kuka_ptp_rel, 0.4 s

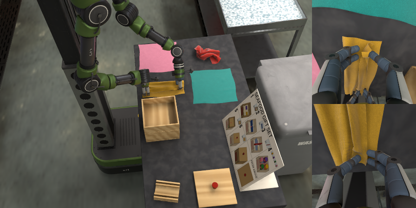R joints -28 -24 88 46 -53 93, 234 -69 19, 0 0 -100, 1 -100 0, 13, tips 0 -16 145, 12 15 146, -12 14 146. L joints -30 12 55 44 -53 98, 439 -59 31, 0 0 -100, 1 -100 0, 22, tips 0 20 146, 12 -19 147, -12 -19 146. Torso joints 842. Base. Camera 300 -1272 1566, -1 58 -81, 99 -8 -7

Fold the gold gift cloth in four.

R: GRIP(3.6)
R: SET_thumb({thumb_x 0.0, thumb_y 4.4, thumb_z -0.1})
R: SET_index({index_x 0.0, index_y -5.8, index_z 0.0})
R: SET_middle({middle_x 0.0, middle_y -5.8, middle_z 0.0})
L: PTP_REL {A1 -0.08, A2 -0.01, A3 0.08, A4 -0.04, A5 0.00, A6 0.13}
L: GRIP(11.6)
L: SET_thumb({thumb_x 0.0, thumb_y -4.7, thumb_z -0.2})
L: SET_index({index_x 0.0, index_y 5.4, index_z -0.1})
L: SET_middle({middle_x 0.0, middle_y 4.4, middle_z -0.1})
